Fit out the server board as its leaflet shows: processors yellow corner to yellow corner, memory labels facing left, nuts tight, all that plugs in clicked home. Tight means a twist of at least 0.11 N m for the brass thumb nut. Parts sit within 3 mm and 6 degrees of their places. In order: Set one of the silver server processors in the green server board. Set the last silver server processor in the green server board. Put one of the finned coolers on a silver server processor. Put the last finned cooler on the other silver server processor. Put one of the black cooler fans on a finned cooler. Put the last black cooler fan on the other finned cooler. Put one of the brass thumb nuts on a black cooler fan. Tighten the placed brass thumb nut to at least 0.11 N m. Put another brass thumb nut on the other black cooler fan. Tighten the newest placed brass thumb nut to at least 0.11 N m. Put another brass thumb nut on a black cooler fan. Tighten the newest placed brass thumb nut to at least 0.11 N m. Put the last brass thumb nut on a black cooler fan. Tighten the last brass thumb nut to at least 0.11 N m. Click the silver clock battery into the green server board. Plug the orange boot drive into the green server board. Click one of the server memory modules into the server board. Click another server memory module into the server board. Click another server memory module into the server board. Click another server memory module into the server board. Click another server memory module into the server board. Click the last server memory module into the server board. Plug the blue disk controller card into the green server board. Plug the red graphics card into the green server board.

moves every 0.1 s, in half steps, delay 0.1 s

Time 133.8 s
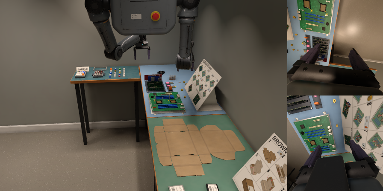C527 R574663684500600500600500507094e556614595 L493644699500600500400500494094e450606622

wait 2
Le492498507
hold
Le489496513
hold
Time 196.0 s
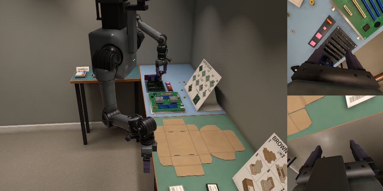C527 R499703474500600500496500400094e450679543 L533689736500600499420499440070e474575742

hold
hold
hold
B504502495
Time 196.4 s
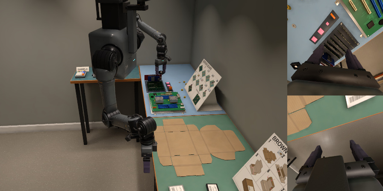C527 R499703474500600500496500400094e450679543 L532689739499600500422499438070e473575742

B515507481
B529512463
B539515452
B539515452
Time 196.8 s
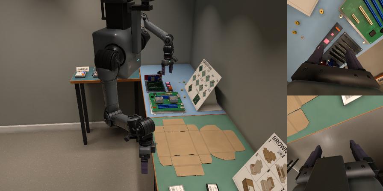C527 R498703472500600500488500401094e454679545 L551689734499600500417499444070e488575741

B531513462
B516507480
hold
hold
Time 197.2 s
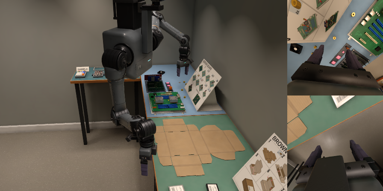C527 R499703469500600500479500402094e462679546 L576689725499600500412499452070e518575738

hold
hold
hold
hold
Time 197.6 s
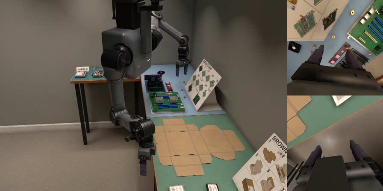C527 R498703469500600500479500402094e461679546 L575689725499600500412499452070e517575738

L506514529501484495500
L513526562500468488500
L521534580500460484500
L527538586499454482503e490526506
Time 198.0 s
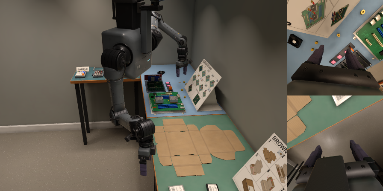C527 R498703469500600500479500402094e461679546 L577693734505600501421504439070e516575738

L536540585498450480500
L544540583497448479500
L552538581494448478500
L559538577492448479504e521548504
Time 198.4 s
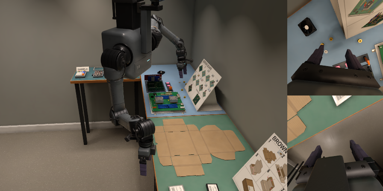C527 R498703469500600500479500402094e461679546 L585702753519598503451512413070e517582739

L567538567490448478500
L575540560489448477505
L578540554487450478500
L576536543487454478500
